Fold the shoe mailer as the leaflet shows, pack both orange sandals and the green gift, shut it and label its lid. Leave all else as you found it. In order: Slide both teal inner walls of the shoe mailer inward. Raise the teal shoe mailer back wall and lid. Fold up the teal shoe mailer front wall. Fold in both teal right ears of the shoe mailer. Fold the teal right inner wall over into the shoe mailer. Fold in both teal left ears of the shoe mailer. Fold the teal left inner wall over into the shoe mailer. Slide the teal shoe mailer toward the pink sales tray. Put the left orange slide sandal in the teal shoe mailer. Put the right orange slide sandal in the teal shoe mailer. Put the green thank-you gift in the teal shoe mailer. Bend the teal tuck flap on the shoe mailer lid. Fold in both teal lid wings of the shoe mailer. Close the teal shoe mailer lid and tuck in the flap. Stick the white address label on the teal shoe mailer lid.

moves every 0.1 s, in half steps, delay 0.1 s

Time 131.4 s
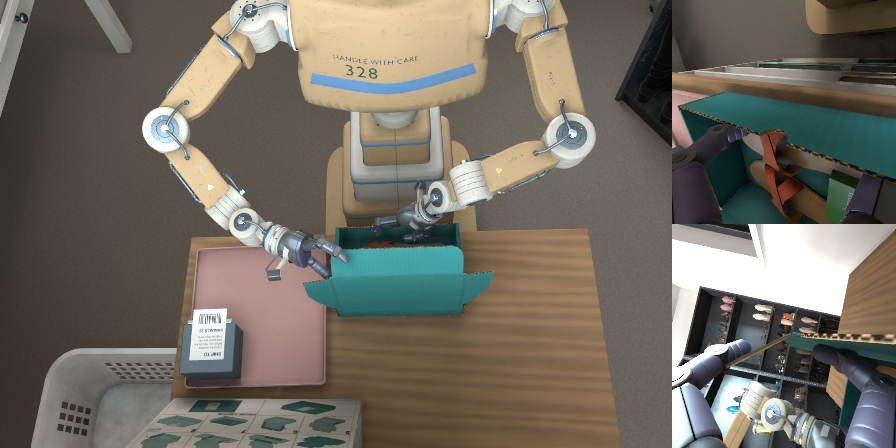C565 R476787358588490454500598478056t500461637i500534636e385766431 L497843399447585502585553498059t500538637i500462638e584771414

R502534509468494505500t500503500i500507502
R502536509481496502500t500504499i500510502 Lt500499500
R502536511494498501500t500505499i500512502 L501494502i500501500
R503536511508502500500t500506498i500512501 L501468496
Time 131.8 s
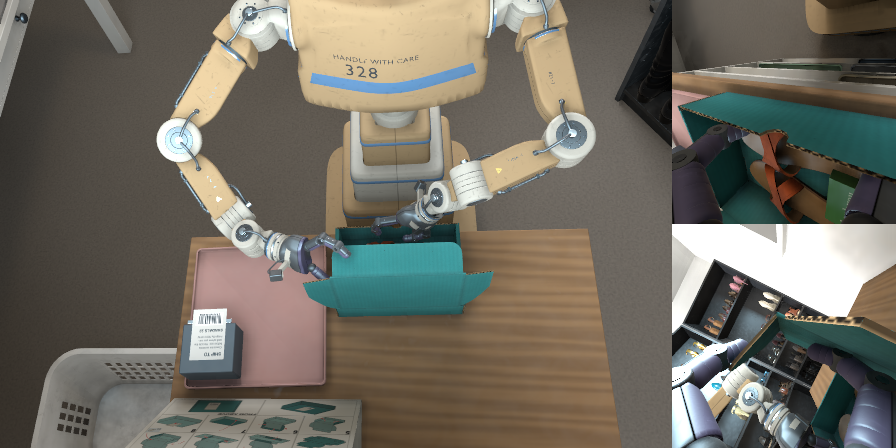C565 R476792360590482460499591458054t500459638i500530637e389774430 L497843399447585502585553498059t500538637i500462638e584771414

R502532511516504500500t500507498i500510500 L505440487496500499500
R497504512515504499500t500508498i500502500 L533426483486510499500
R487476509513502499500t500509498i500497500e478470505 L564424483474520496500
R470450503532504497500i500495500 L584428475467526494500
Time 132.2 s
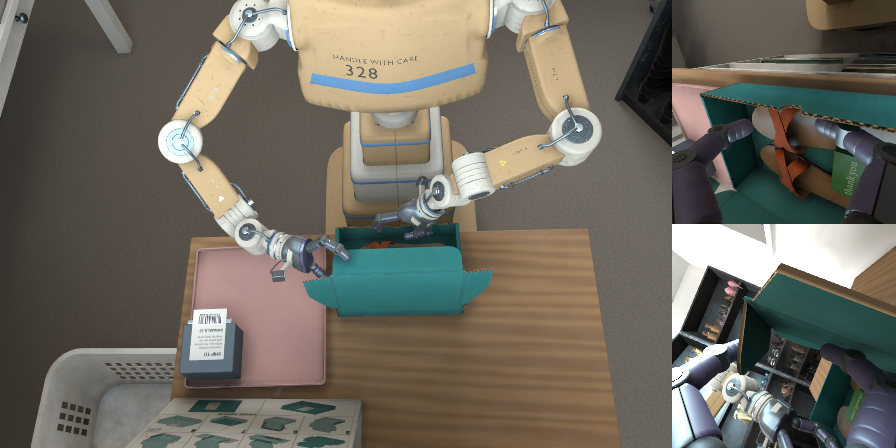C565 R476797361589485457499594466065t500460637i500542638e388775432 L499833397448585499585552494058t500537637i500463638e587765413

R452442501559510496500t500507498 L586436468467528494500
R439460512576524492500t500504499 L586444459467528494500
R435486523585534488500t500501500 L588452452467526494500
R435504523590540487500t500496501 L590458446467526494500
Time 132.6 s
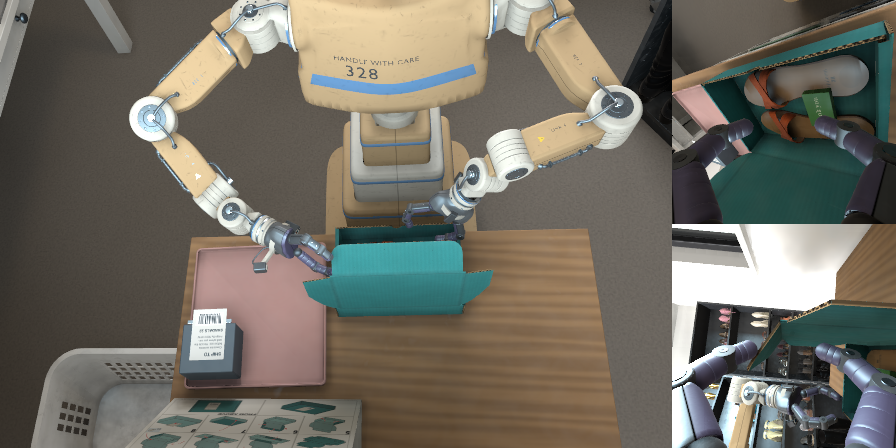C565 R466788362584500446502600502053t500468635i500538638e376761439 L517820389450586488583544465058t500537637i500463638e602754417

R437514511592542486500t500495501e469444542 L589460441467526494500
R443526498592542486500 L586464437467528494500
R448532485592540487500 L581468431467526494500
R460540472594542488500 L576472424465526493500
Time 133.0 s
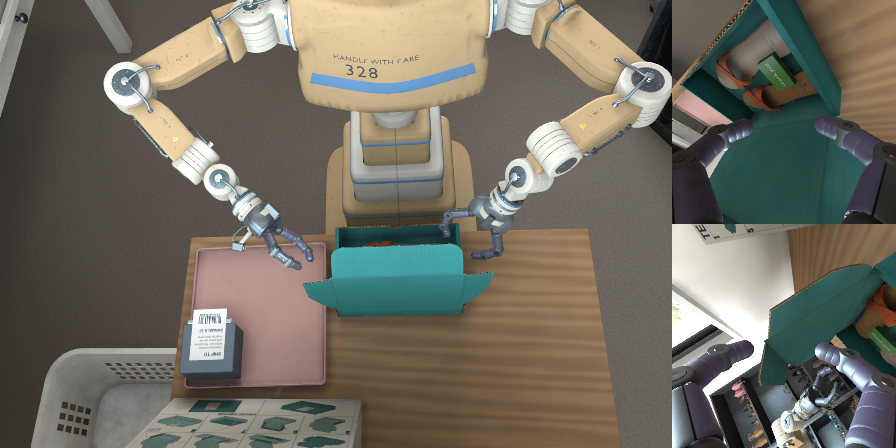C565 R453792364567532434522577560057t500463636i500537638e368751449 L535811377450583477575529441058t500537637i500463638e615749424

R477544461594544488500 L568474418465526493500
R503542453594544488500e584454403 L547480409465526493500e491490494
R522532452587540488500 L526484410468524494500e472490481
R522518470557526493500 L510488441479516495500
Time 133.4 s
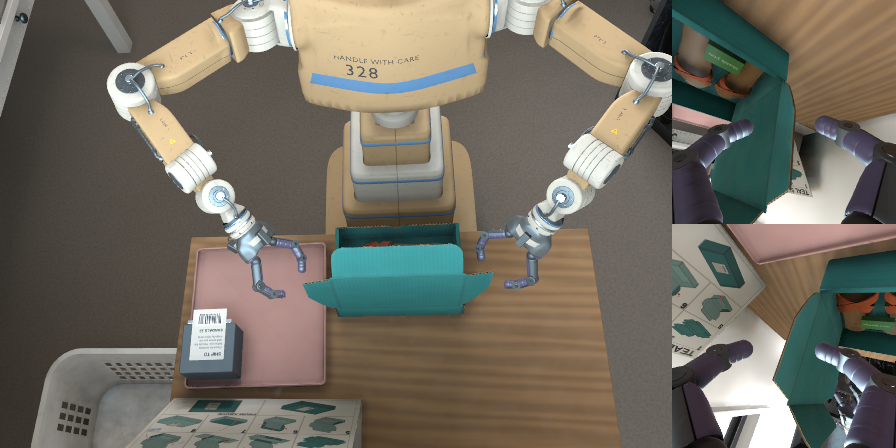C565 R446801358555563445547530583058t500463637i500537638e377742437 L548807361448579468564512424058t500537637i500463638e617747426

hold
R501496504502502500500 L497494503
L497496505498498500500
hold
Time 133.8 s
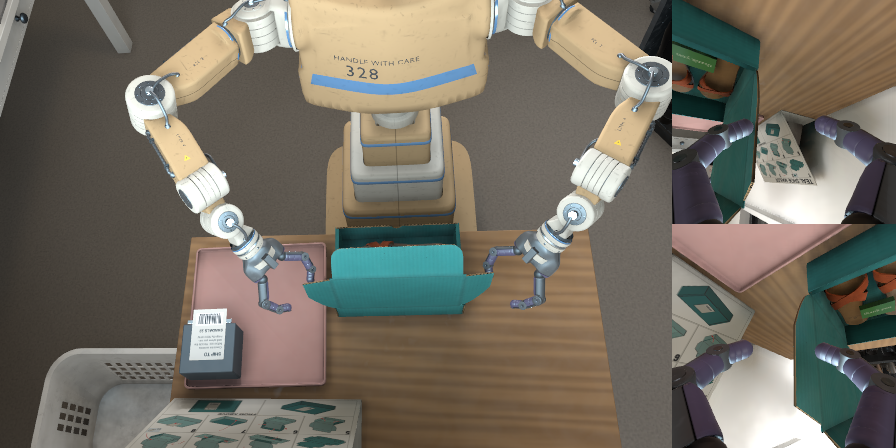C565 R449805353552576461560500580058t500463637i500537638e387739429 L551805351447577464557500418058t500537637i500463638e615746425

hold
hold
hold
R501496504 L497496503
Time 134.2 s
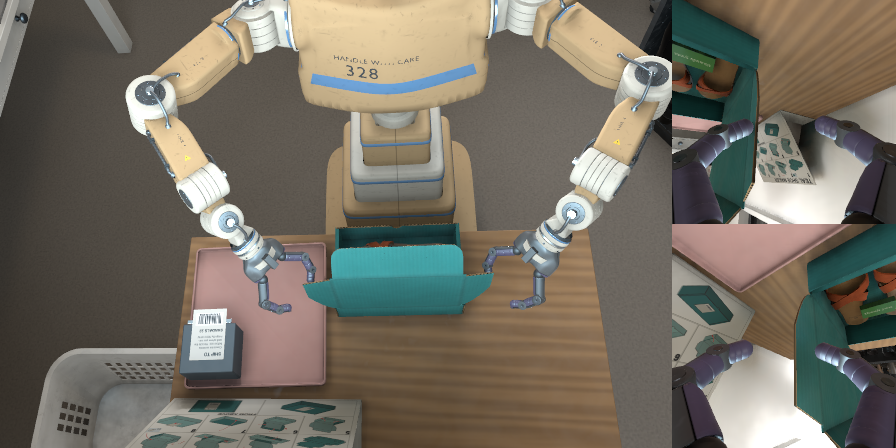C565 R449806352551576461560500580058t500463637i500537638e387739429 L550806350447577463557500418058t500537637i500463638e615746425

L495496503
hold
hold
hold
R525496492504494507500 L476496498503502495500
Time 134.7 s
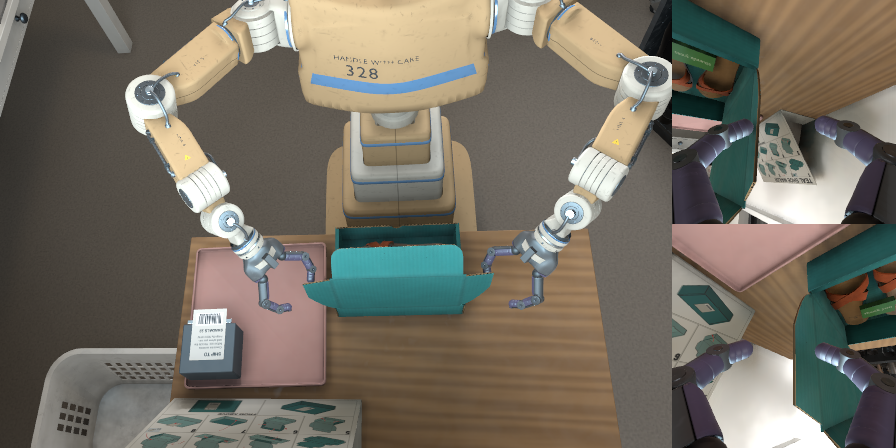C565 R450805353551576461560500580058t500463637i500537638e387739429 L550806351447577463557500418058t500537637i500463638e615746424

R549496483509492513500 L452496494509502488500
R560496490509508513500 L443496498509488488500
R558496506506532508500 L444496511508468492500
R545492519506560493500 L455494522505440505500
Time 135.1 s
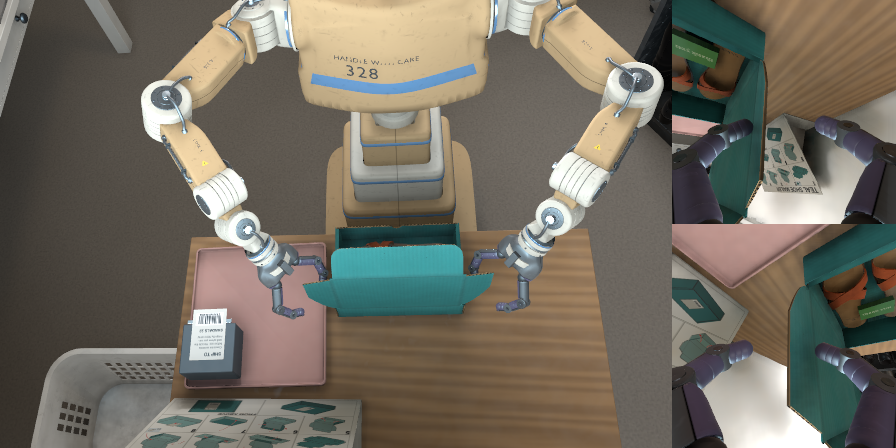C565 R457806350547581465560500580058t500463637i500537638e397737423 L542806349453581466559501419058t500537637i500463638e606744419

R530490522505580481500e505508495 L470490521506418518500
R518490519509590473500e512504493 L482490516508408527500
R513488514511588472500e528500486 L487490511512414528500
R509490513514576475500e537494484 L490490514515426524500
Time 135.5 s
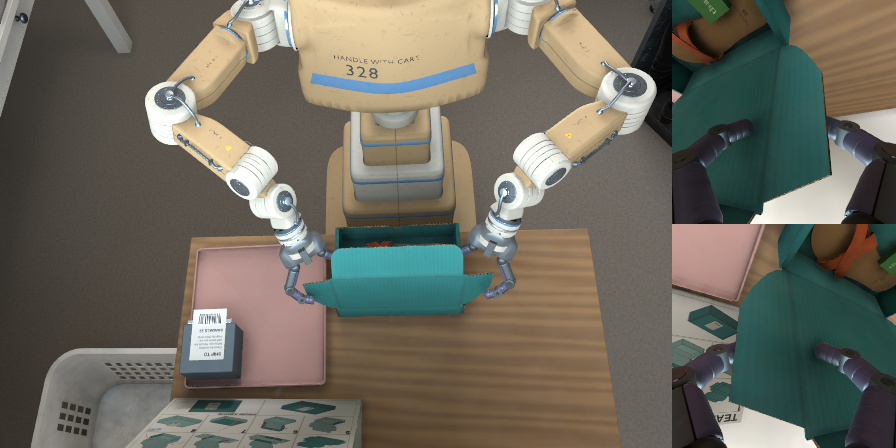C565 R464804353534580450588491546058t500463637i500537638e399737422 L536804352466580451588509453057t500537637i500463638e603745418

R512490517513564481500e543492484 L489490518514436520500e457484481
R516492520514554485500 L485492521513446514500e446466485
R522494520514550487500 L481494520514450512500t500500499e436460484
R527494515513542491500i500502500 L473494516512458509500i500499500e433472486
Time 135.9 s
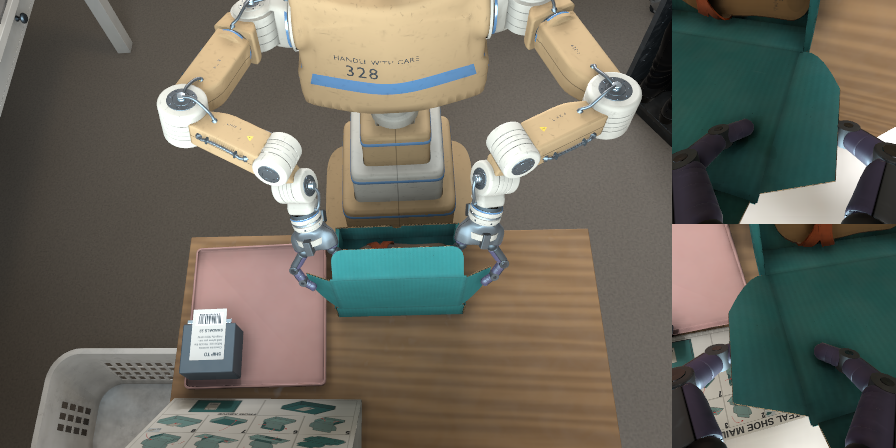C565 R466803356518581444596473491057t500461637i500536637e406735419 L534803355482581444596527508057t500538637i500464637e595742415

R532496512510532494500 L470496513511468507500e441484490
R535498509507522496500t500504500 L469498511507480504500i500497500e449494491
R533498506505512497500i500502500e551490492 L467498508506488501500t500496499
R530498505t500505499i500501500e535484498 L472498505t500495499i500499500
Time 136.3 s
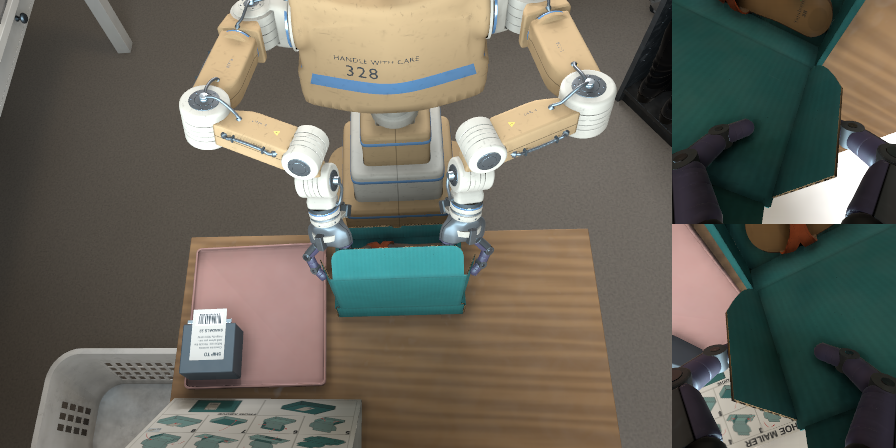C565 R471803358508584447589469466060t500459637i500537637e418734416 L528803358491584447589531533061t500541637i500464637e583738413

R523498506500498500500t500506499 L476498506500502500500
R519498507498490501500 L482498508496510499500t500495499
R516498512493478502500t500505499 L487498511493522496500
R503500519485460509500t500505499 L497500520486540490500t500495499
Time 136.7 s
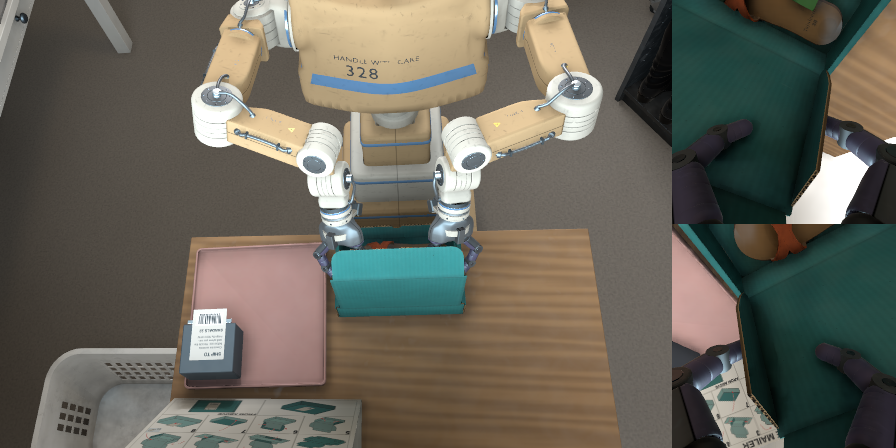C565 R476803359508584447589470467059t500461637i500537637e423731416 L524803358491584447590530532060t500539637i500463637e579738412

R492502525478442515500 L508502527479558487500
R485504527475434519500 L516504529473566483500t500495500
R479504528475432519500 L520504528473570483500
R460506521474418520500 L540506520474582481500e620530542
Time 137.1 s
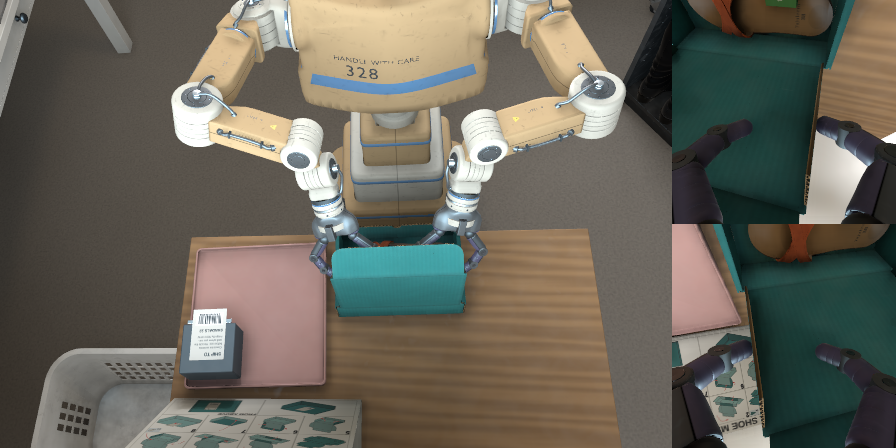C565 R475803363521578441597477505057t500464637i500537637e411733418 L525804362478578441597523494058t500537636i500463637e591740414

R439508512474404522500 L561508511475594477500e633532563
R427508494479396518500 L571506495478604482500
R427504478485394511500t500499500 L569504478484608490500t500502500
R444492470472406514500t500497501 L557490469472594487500t500503500
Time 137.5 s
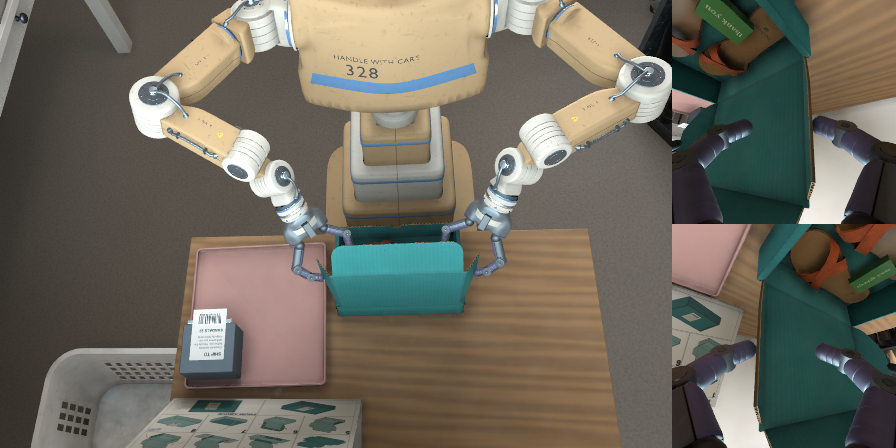C565 R465805365547573450575497566055t500466636i500537637e387740429 L535806365453573451574503433055t500534637i500463637e615746425

R462480472449426523500 L538480470451574480500t500503500
R475474477436438527500t500498500 L527474476436562474500
R478474480433442529500t500499500 L522474479432558473500
R477476476433442531500e499488506 L522476477431558471500e509486506
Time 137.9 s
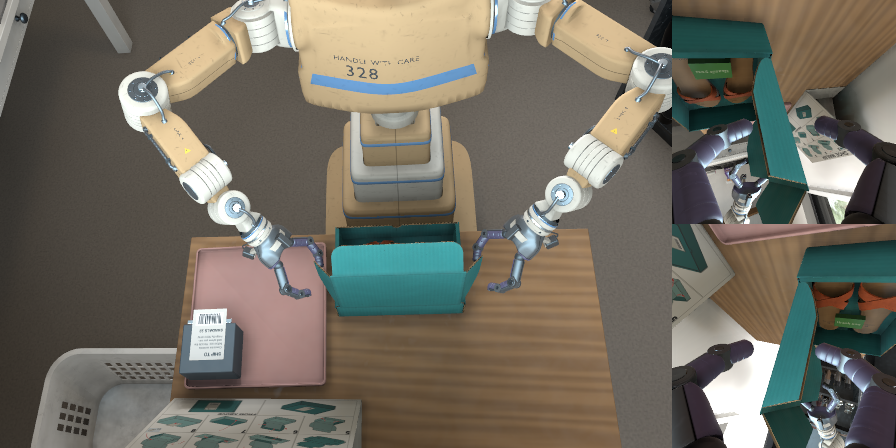C565 R457803359561569460524531592057t500463637i500537637e382740433 L543803358439569462523469408058t500537637i500463637e621746429

R480478474435444529500 L519478474433556471500
R506484475449454524500 L494482474446546476500
R539490477467466519500 L462490478465534481500
R551496492486482513500 L448496493488518489500
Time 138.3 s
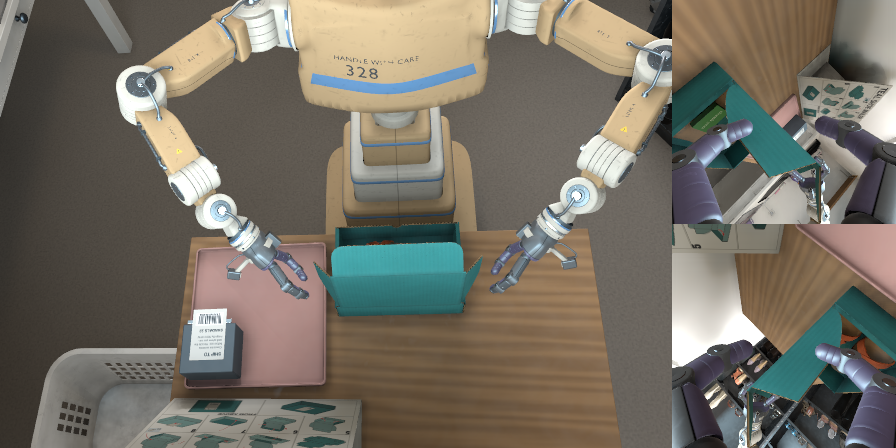C565 R453799354564563456484567573058t500463637i500537637e382738433 L547799353436563457483433427058t500537637i500463637e621743430

R542500512505498505500 L456500512505502495500
R532500528509510496500 L468500529509490504500
R524500535505516489500 L476500537506484510500
R527502540499504496500i500499500 L476502539499496504500
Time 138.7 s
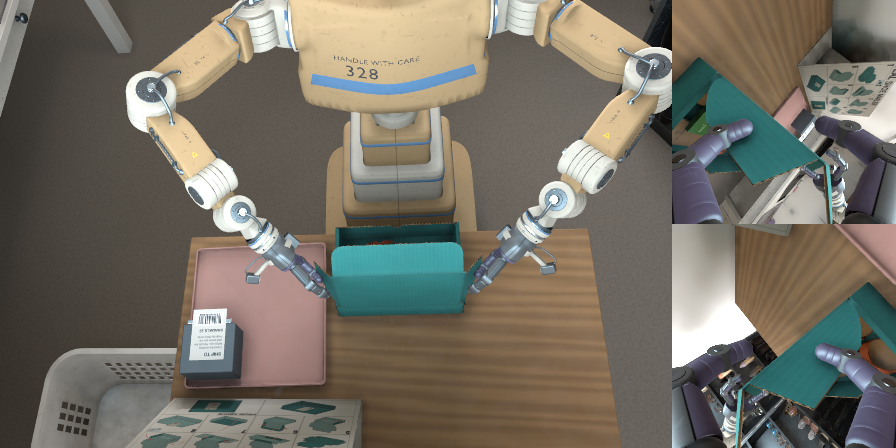C565 R462799353564565458472570566058t500463637i500537637e387737429 L537799353436565459472430434058t500537637i500463637e617742426

R535504542493484511500 L465504541492516490500i500501500
R537510544487466528500 L462510544486534472500
R533516549484456539500 L467518550483544461500
R526524554484458539500i500500501e544460482 L474526555485542459500i500500501
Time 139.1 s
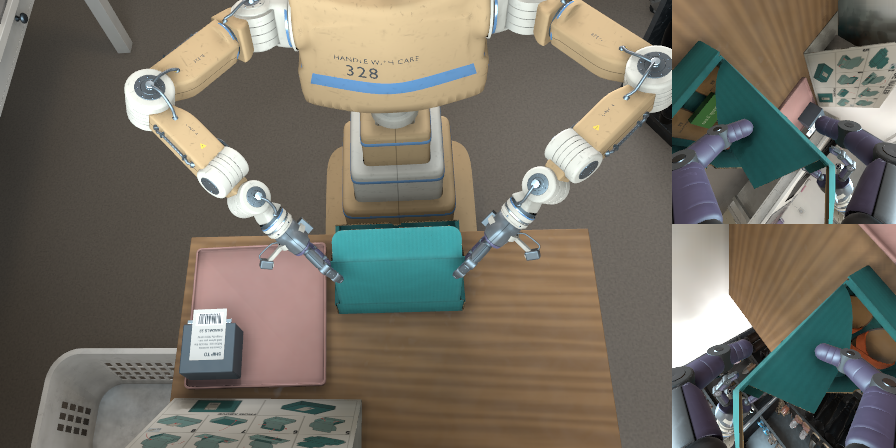C565 R469801362562567460464570561057t500463637i500537637e388735429 L531801362437567461463430439057t500537637i500463637e616741426

R521534559487466536500e539468485 L481534559486534464500
R511542554491478529500 L489542555490522473500e476484488
R508546551495484521500 L491548551495516478500e477496486
R506550543498490516500 L495550544499510485500e482508487
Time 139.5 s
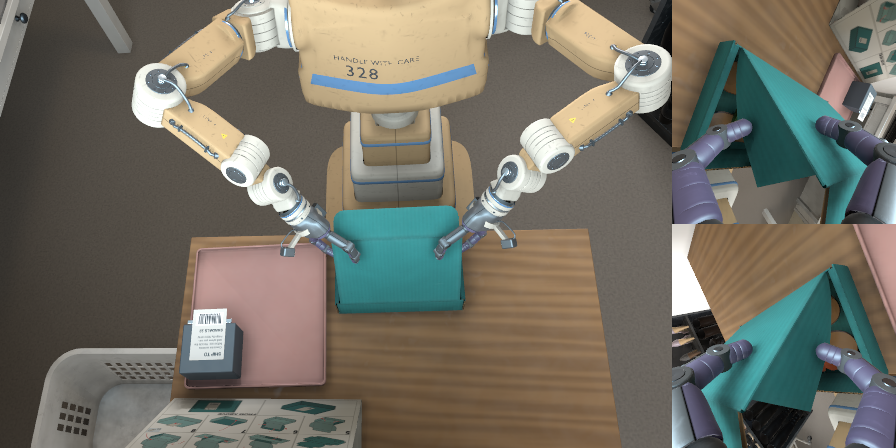C565 R473808374552579467434562542059t500462637i500538637e395729427 L527808373447578468433438459059t500538637i500462637e610736423

R504550536500494510500i500498500 L497550536500506490500i500502500e488516489
R502546527501498506500e505530487 L500546527e490522489
R500538518501500502500i500497500e500532490 L501538521501500496500e492524490
R499522512 L501522513i500503500
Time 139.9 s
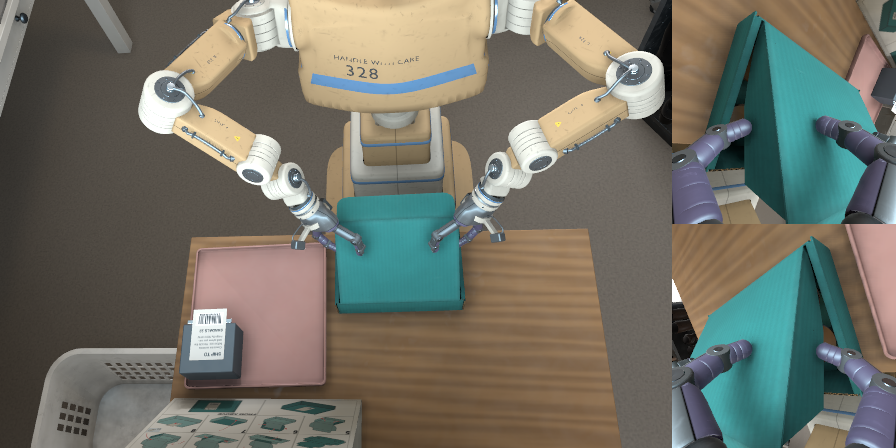C565 R474818380547582469427557538059t500462637i500538638e397732424 L526818380452582470427443463060t500538637i500462638e607739421

hold
Ri500497499 L499500504
Li500503499
R500498502t500502499 Lt500499500
R480492507501504494500 L510498511500500498500i500504499
